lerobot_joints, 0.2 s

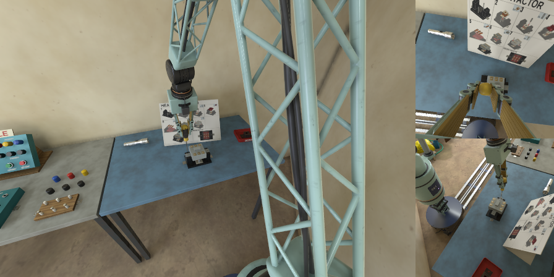R joints -6 22 115 -5 29 12, 743 61 247, 23 -2 -97, -3 -100 2, 31. Torso joints 143. Base. Head -20 38. Camera 61 180 725, 74 -27 -61, -34 -94 0
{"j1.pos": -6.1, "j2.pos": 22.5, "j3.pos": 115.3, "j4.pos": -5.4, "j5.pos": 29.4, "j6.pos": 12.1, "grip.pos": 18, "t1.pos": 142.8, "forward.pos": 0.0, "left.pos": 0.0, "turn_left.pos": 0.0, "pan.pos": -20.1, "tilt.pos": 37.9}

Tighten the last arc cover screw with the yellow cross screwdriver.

{"j1.pos": -4.6, "j2.pos": 22.4, "j3.pos": 115.3, "j4.pos": 1.1, "j5.pos": 29.0, "j6.pos": -7.3, "grip.pos": 0, "t1.pos": 142.8, "forward.pos": 0.0, "left.pos": 0.0, "turn_left.pos": 0.0, "pan.pos": -20.1, "tilt.pos": 37.9}
